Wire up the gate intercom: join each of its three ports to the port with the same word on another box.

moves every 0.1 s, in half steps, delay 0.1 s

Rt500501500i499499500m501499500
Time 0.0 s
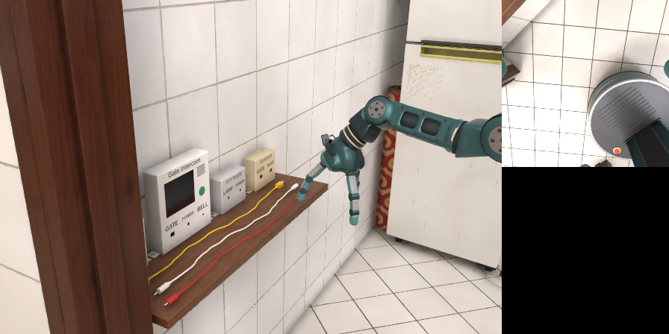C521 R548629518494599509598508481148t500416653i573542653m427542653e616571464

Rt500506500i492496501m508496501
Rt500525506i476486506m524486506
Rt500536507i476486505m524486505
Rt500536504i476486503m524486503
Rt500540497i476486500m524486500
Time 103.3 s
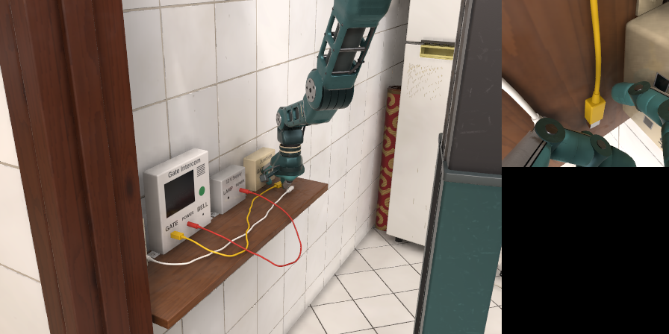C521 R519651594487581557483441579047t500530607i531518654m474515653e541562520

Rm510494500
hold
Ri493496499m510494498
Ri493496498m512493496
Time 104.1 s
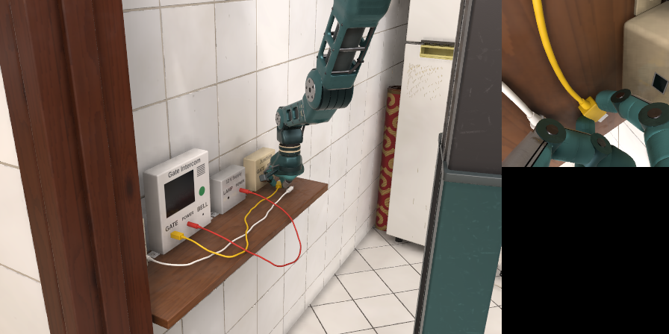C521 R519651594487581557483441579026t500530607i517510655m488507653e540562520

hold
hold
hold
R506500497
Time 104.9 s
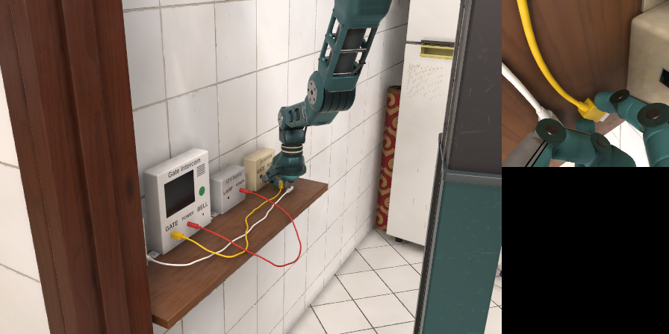C521 R521651593487581557483441579025t500530607i516509655m487507651e541563518

hold
hold
Ri499500500m489506499
Rm490506498
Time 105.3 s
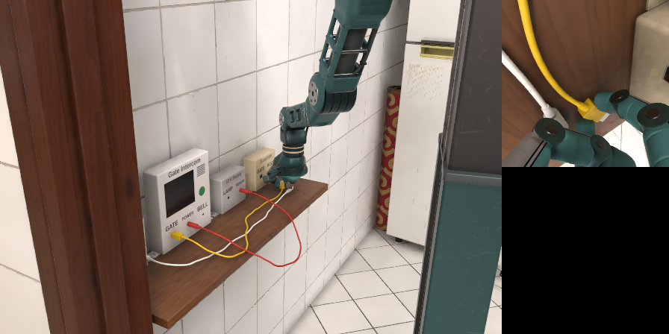C521 R521651593487581557483441579025t500530607i516509655m487507651e542563517

Rm490506498
Ri501500500m494503500
Ri501501500m500500501
Rm503498502
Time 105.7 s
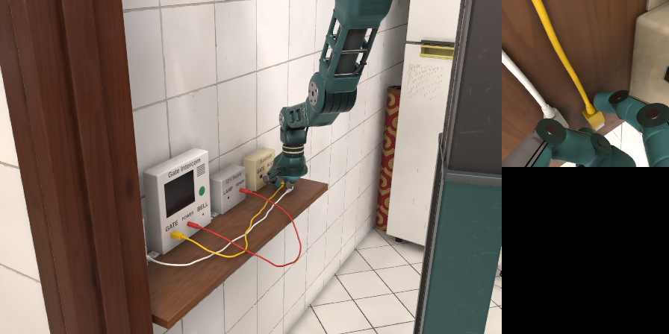C521 R521651593487581557483441579033t500530607i516509654m477513650e542563517

Ri501501499
R500500500i502501499m503498502
Ri502501499m502499501
Ri502501499
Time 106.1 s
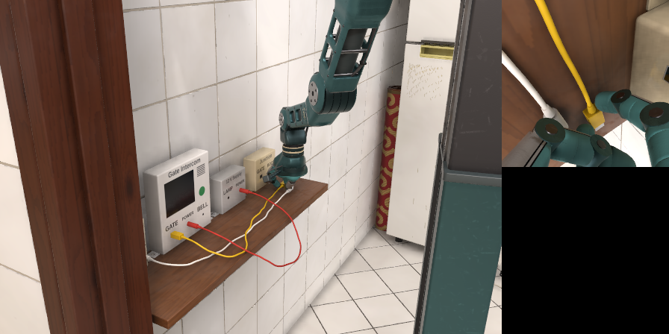C521 R521651593487581557483441579032t500530607i517510654m480512652e542563517

hold
hold
R500500500497504500500
R500500503493508498500
R497498506489512500500
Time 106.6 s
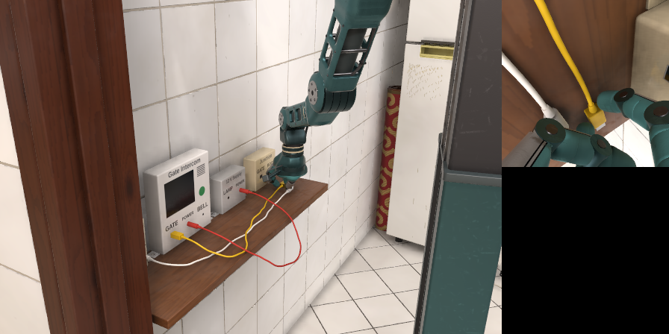C521 R521651593489582556485443580032t500530607i519511653m481511652e542563518

R497498506484516498500
R498498507484518498500
R498498507484518498500
R498498504487514498500
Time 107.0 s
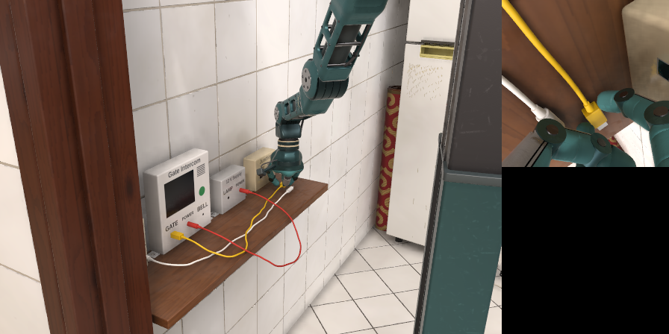C521 R521651594496587548494452587032t500530607i519511653m481511652e539558527

R499498501492508500500
hold
R500498500500502500500
hold
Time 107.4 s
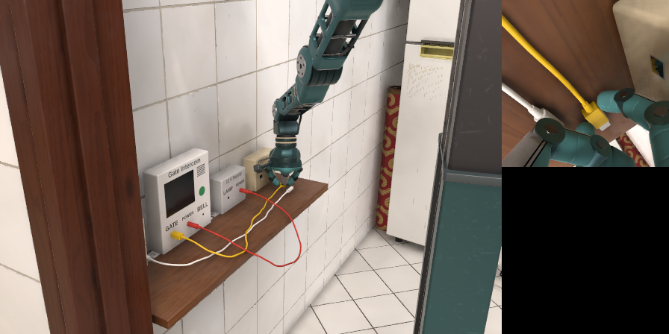C521 R521651594499590544499456590032t500530607i519511653m481511652e537552534

R500500500
hold
hold
Ri492495500m509495500
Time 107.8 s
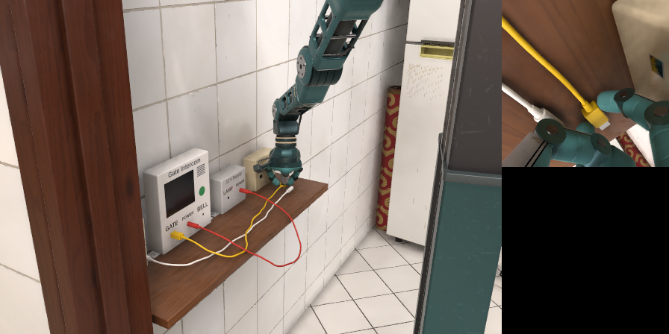C521 R521651594499590544499456590032t500530607i519511653m481511652e537552534

Ri480488488m520489489
Ri480488488m520488488
Ri480488487m520488487
Ri481489486
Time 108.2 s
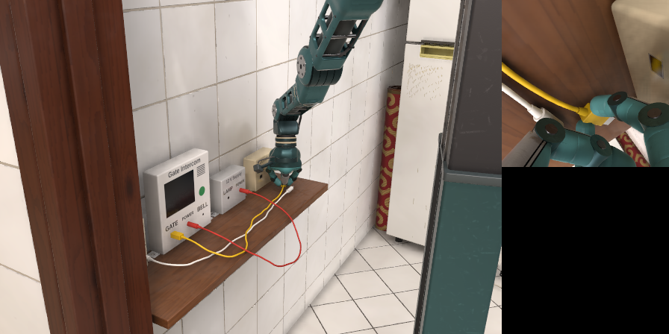C521 R521651594499590544499456590024t500530607i512507650m485509652e537552534

Ri481489486
Rm520488487
Ri482490488
hold
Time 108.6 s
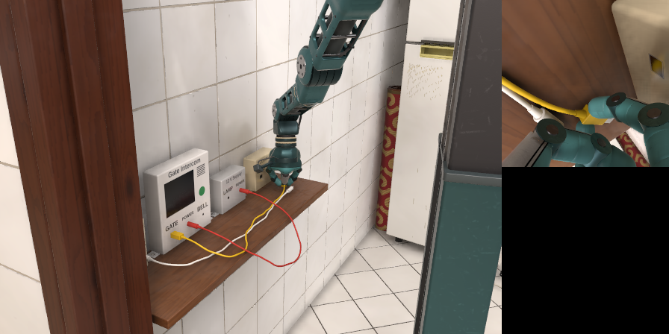C521 R521651594499590544499456590024t500530607i511506649m484509652e537552534

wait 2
R500486497
R502472493500498500500
R506466489500490500500
R510466488501480501500
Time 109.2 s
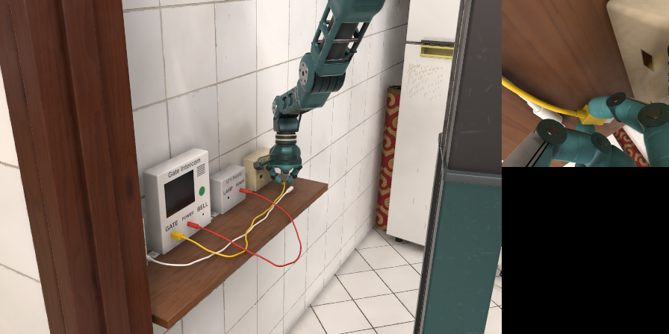C521 R521648594499590544499456590024t500530607i511506649m484509652e538556529

R515472486503472500500
R517480489503468500500
R517484489504466502500
R517486489504466502500
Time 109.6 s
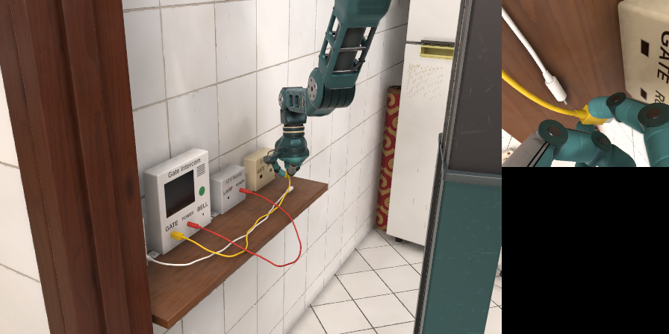C521 R524642591490589544482455587024t500530607i511506649m484509652e542562520

R516488491503466500500
R516488493503466500500
R511490495503466500500
R509490497503466500500
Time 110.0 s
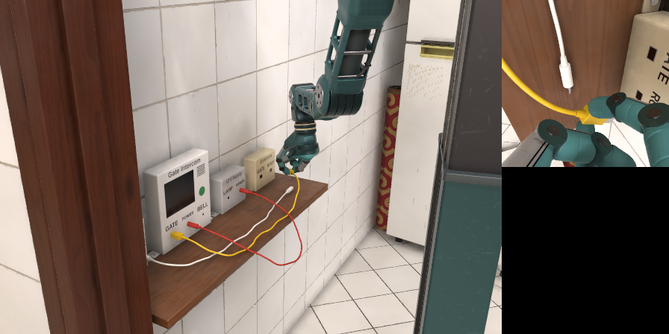C521 R527639589477588542460452578024t500530607i511506649m484509652e546565515

R506490497501466501500
R500492497501466501500
R491492503503466500500
R483492508503466500500
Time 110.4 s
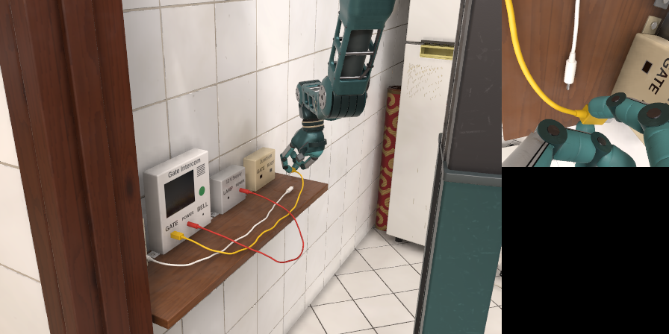C521 R528637588466587536442451565024t500530607i511506649m484509652e547565515

R478494509500470500500
R478496509500474500500
R481498506500480500500
R487498504500488500500
